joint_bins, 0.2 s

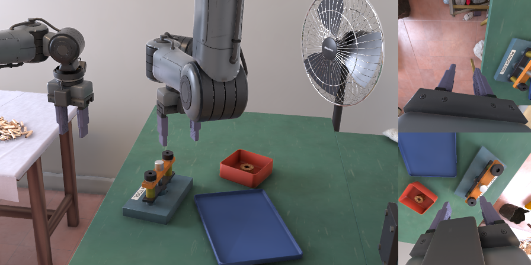R joints -6 3 -37 96 45 -89 131, 332 -86 154, 0 0 -100, -66 75 0, 70. L joints -15 6 -6 104 -66 -86 -106, 284 167 154, 0 0 -100, 0 -100 0, 42. Torso joints 698. Base. Camera -756 -457 702, 87 26 -42, 30 -95 3

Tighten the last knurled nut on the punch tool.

119 138 137 145 96 122 79 189 128 128 128 128 128 128 128 115 128 128 128 128
